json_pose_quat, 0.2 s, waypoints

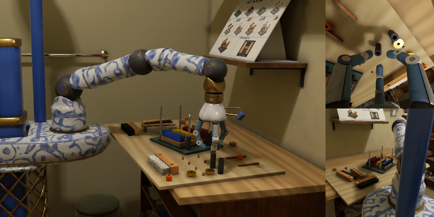R 496 -453 84, 0 0 -100, -95 -32 0, 35, tips 0 -26 147, 23 13 146, -22 13 146. Base. Camera 25 -1562 445, 26 95 -20, 97 -26 3
{"arm": {"position": [0.496, -0.453, 0.084], "rotation": [0.001, -0.813, 0.582, 0.000], "gripper": 0.035, "thumb": [0.000, -0.026, 0.147], "index": [0.023, 0.013, 0.146], "middle": [-0.022, 0.013, 0.146]}, "base": [0.000, 0.000, 0.000]}

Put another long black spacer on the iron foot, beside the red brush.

{"arm": {"position": [0.498, -0.453, 0.081], "rotation": [0.000, -0.813, 0.582, 0.000], "thumb": [0.000, -0.025, 0.146], "index": [0.022, 0.012, 0.146], "middle": [-0.022, 0.012, 0.146]}}
